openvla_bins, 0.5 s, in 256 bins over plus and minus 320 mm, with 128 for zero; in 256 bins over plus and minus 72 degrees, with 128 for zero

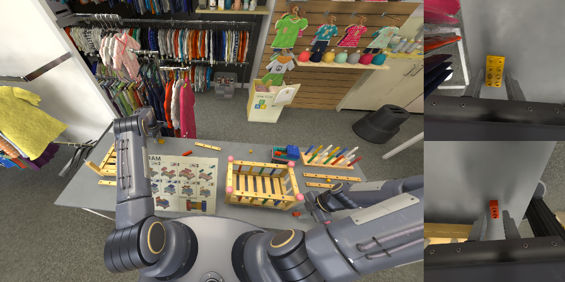R 405 329 672, -29 62 73, 9 77 -63, 28. L -351 -12 963, 0 63 78, -22 76 -61, 38. Base. Camera 769, 0 -63 -78

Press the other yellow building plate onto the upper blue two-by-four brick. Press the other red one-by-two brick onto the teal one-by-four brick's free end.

128 131 132 128 128 128 16 128 129 129 127 128 128 27 128 128 128
